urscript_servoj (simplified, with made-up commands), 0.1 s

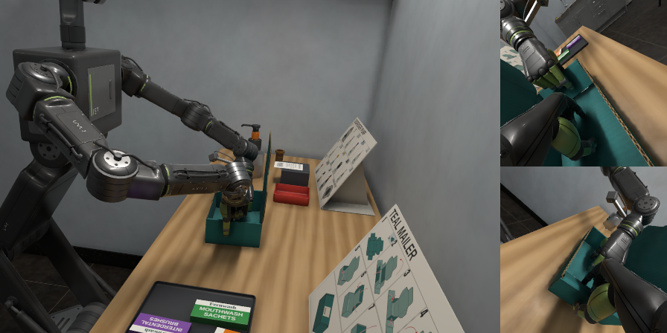R joints 61 31 -74 74 100 -64 -64, 494 -82 848, -1 2 -100, -9 100 2, 19, tips 15 24 124, 15 73 125, 7 44 72, -10 41 64, -21 40 58. L joints 57 26 -74 73 91 -56 -52, 497 42 817, 0 -1 -100, -7 100 -1, 27, tips 17 -16 124, 15 -74 125, 6 -43 73, -10 -40 65, -22 -39 59. Torso joints 457. Base. Camera 634 -1111 1394, -8 94 -32, 99 12 8
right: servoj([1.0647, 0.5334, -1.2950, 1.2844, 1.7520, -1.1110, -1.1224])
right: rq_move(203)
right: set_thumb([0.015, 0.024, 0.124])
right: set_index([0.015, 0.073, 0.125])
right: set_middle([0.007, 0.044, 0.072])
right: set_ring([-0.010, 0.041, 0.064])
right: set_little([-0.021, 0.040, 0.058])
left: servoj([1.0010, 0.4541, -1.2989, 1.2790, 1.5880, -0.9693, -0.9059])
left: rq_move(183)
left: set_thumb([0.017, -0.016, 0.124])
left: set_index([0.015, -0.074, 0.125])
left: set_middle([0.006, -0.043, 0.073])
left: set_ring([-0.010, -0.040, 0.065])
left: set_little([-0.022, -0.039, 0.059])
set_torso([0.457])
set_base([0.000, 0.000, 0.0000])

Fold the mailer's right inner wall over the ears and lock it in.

right: servoj([1.0626, 0.5361, -1.2918, 1.2753, 1.7555, -1.1155, -1.1346])
right: rq_move(249)
right: set_thumb([0.016, 0.031, 0.123])
right: set_index([0.015, 0.066, 0.124])
right: set_middle([0.007, 0.044, 0.070])
right: set_ring([-0.010, 0.041, 0.062])
right: set_little([-0.021, 0.040, 0.057])
left: servoj([0.9746, 0.4487, -1.3003, 1.2500, 1.5930, -0.9515, -0.9442])
left: rq_move(181)
left: set_thumb([0.015, -0.018, 0.125])
left: set_index([0.015, -0.077, 0.125])
left: set_little([-0.021, -0.039, 0.059])
set_base([0.000, 0.000, -0.0003])
